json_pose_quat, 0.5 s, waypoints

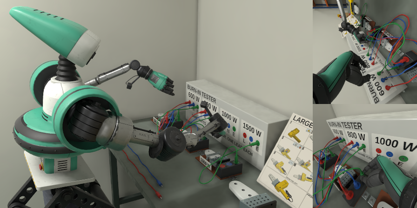R 663 70 876, -20 65 -73, 95 30 1, 0, tips 15 36 124, 16 56 126, 7 45 62, -10 43 56, -22 42 51. L 611 303 1022, 79 12 -60, -5 99 13, 14, tips 15 -27 124, 15 -67 125, 6 -44 74, -10 -41 66, -21 -39 60. Base. Camera -211 -1137 1559, 43 84 -34, 89 -46 -2
{"right": {"position": [0.663, 0.070, 0.876], "rotation": [0.295, -0.549, -0.750, -0.220], "gripper": 0.000, "thumb": [0.015, 0.036, 0.124], "index": [0.016, 0.056, 0.126], "middle": [0.007, 0.045, 0.062], "ring": [-0.010, 0.043, 0.056], "little": [-0.022, 0.042, 0.051]}, "left": {"position": [0.611, 0.303, 1.022], "rotation": [0.444, 0.009, 0.893, 0.071], "gripper": 0.014, "thumb": [0.015, -0.027, 0.124], "index": [0.015, -0.067, 0.125], "middle": [0.006, -0.044, 0.074], "ring": [-0.010, -0.041, 0.066], "little": [-0.021, -0.039, 0.060]}, "base": [0.000, 0.000, 0.000]}

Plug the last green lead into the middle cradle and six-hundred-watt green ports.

{"right": {"position": [0.662, 0.070, 0.869], "rotation": [0.295, -0.554, -0.748, -0.214], "thumb": [0.019, 0.072, 0.106], "index": [0.023, 0.020, 0.105], "middle": [0.007, 0.044, 0.063], "ring": [-0.011, 0.043, 0.057]}, "left": {"position": [0.612, 0.304, 1.022], "thumb": [0.015, -0.026, 0.124]}}
